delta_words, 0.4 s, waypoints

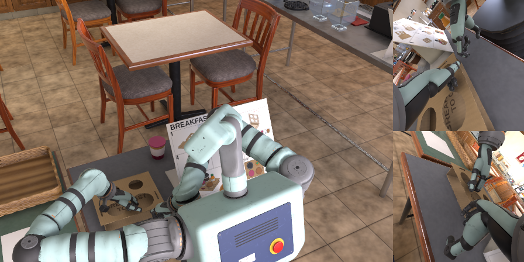R -102 1041 866, 4 100 -3, -81 5 59, 34, tips 13 7 93, 13 72 93, 5 37 62. L -244 1026 899, -9 99 -7, -81 -11 -58, 0, tips 54 -81 67, 19 -56 81, 4 -57 85. Base. Camera 1853, 0 60 80, 100 -1 0

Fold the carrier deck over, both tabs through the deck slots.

R right 0 open 1t500500500i500500500m500499500 L right 1 down 10 near 2 tipaway 1t500500500i500500500m500500500 B500500500
